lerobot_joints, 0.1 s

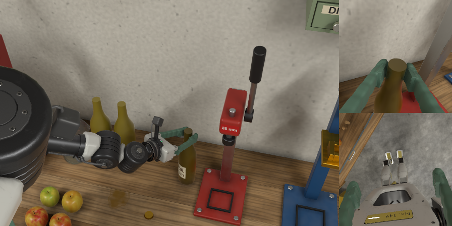R joints 165 8 -128 70 66 115 -68, 348 -74 750, 0 0 -100, 0 -100 0, 124. L joints 89 25 -115 51 -4 -36 -61, 895 380 228, 92 23 -31, 24 -97 1, 27. Torso joints 590. Camera 386 -391 1183, 36 64 -68, 87 -50 -1
{"right_j1.pos": 165.2, "right_j2.pos": 8.1, "right_j3.pos": -127.5, "right_j4.pos": 70.4, "right_j5.pos": 65.7, "right_j6.pos": 115.2, "right_j7.pos": -67.5, "right_grip.pos": 100, "left_j1.pos": 89.0, "left_j2.pos": 24.8, "left_j3.pos": -114.8, "left_j4.pos": 50.5, "left_j5.pos": -4.5, "left_j6.pos": -36.1, "left_j7.pos": -60.5, "left_grip.pos": 22, "t1.pos": 589.7}

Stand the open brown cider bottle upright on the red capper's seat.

{"right_j1.pos": 165.3, "right_j2.pos": 8.2, "right_j3.pos": -127.7, "right_j4.pos": 70.7, "right_j5.pos": 65.9, "right_j6.pos": 115.1, "right_j7.pos": -67.3, "right_grip.pos": 100, "left_j1.pos": 90.2, "left_j2.pos": 25.6, "left_j3.pos": -114.4, "left_j4.pos": 52.6, "left_j5.pos": -5.6, "left_j6.pos": -37.1, "left_j7.pos": -60.9, "left_grip.pos": 0, "t1.pos": 590.1}
